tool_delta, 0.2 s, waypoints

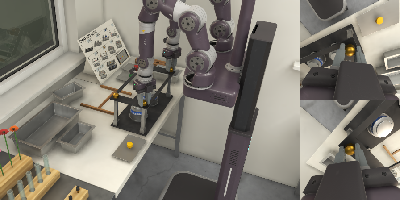R 151 885 1661, 0 100 -1, -84 0 -54, 27. L 7 888 1316, 0 100 0, -85 0 -53, 27. Base. Camera 1861, 2 55 83, 100 -4 0

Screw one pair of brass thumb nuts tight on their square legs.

R501500502500500611494 L500500502501500611494 B501500500
